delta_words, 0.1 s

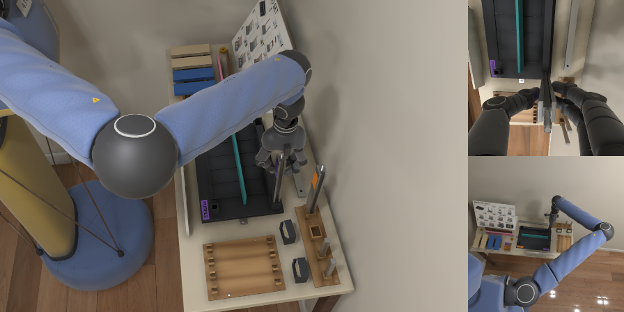R 131 984 668, 2 100 1, 99 -2 13, 16, tips 0 -19 175, 15 19 177, -15 19 177. Base. Camera 2066, 0 81 58, 100 0 0

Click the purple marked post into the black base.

R left 1 down 1 close 15t500526488i500477490m500478491 B500500500
